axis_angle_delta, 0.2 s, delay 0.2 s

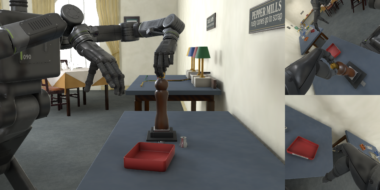R 464 -121 244, 0 0 -100, 100 0 0, 96, tips 15 -12 123, 21 106 124, 4 106 125, -13 107 122, -28 104 102. L 464 285 260, 0 0 -100, -6 100 0, 17, tips 15 -30 124, 24 -62 126, 6 -62 125, -10 -40 64, -21 -39 58. Base. Camera 975 -862 355, -46 88 -14, 89 46 -1

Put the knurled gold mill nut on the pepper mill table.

right position: 0.0 0.0 0.0; rotation: 0.91 -0.41 -0.07 0.1
left position: 0.0 0.1 0.1; rotation: 0.00 0.00 1.00 40.9; gripper: 0.2; thumb: 0.1 -1.9 -0.6; index: -0.2 0.9 -0.3; middle: 0.0 0.8 -0.3; ring: 0.0 0.0 -0.5; little: 0.1 0.0 -0.3
base: 0.0 0.0 0.0
